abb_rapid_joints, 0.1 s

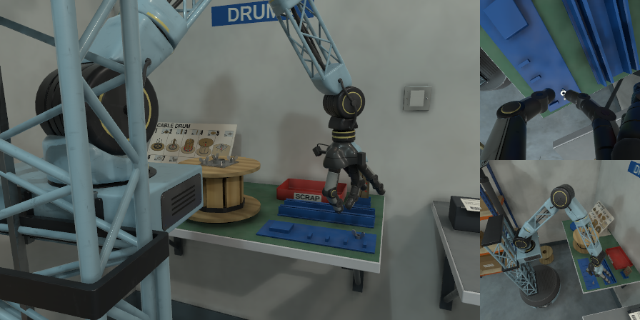R joints 18 40 -22 112 27 29 -20, 576 -362 920, 5 -5 -100, 78 -62 7, 17, tips 0 -21 176, 30 125 157, 0 19 178, -30 125 157. Torso joints 564. Base. Camera -392 -372 1231, 93 30 -20, 30 -95 -1
MoveAbsJ [17.5,40.0,-21.7,111.6,27.3,29.3,-19.6], vmax, fine, tool0;
g_MoveTo 16.7;
Set_thumb [0.0,-20.9,175.6];
Set_index [30.3,124.8,156.8];
Set_middle [0.0,19.1,177.8];
Set_ring [-30.3,124.8,156.7];
Set_torso [564.3];
Set_base [0.0,0.0,0.0];

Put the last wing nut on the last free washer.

MoveAbsJ [25.5,42.1,-16.7,109.7,25.4,27.6,-31.2], vmax, fine, tool0;
g_MoveTo 16.8;
Set_thumb [0.0,-21.0,175.5];
Set_index [30.3,124.8,156.7];
Set_middle [0.0,19.8,178.2];
Set_ring [-30.3,124.8,156.6];
Set_base [0.1,0.0,0.0];
